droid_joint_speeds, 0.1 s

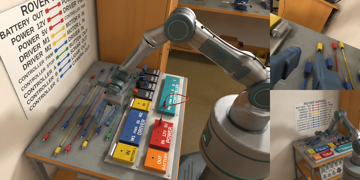R joints 4 58 90 78 69 27, 653 181 47, 9 91 -40, 99 -5 13, 26. Torso joints 53. Base. Camera 391 710 726, 16 -75 -65, -97 -25 5

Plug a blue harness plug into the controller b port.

[0.00, 0.00, 0.00, 0.00, 0.00, 0.00, 0.71, 0.000, 0.000, 0.000, 0.00]
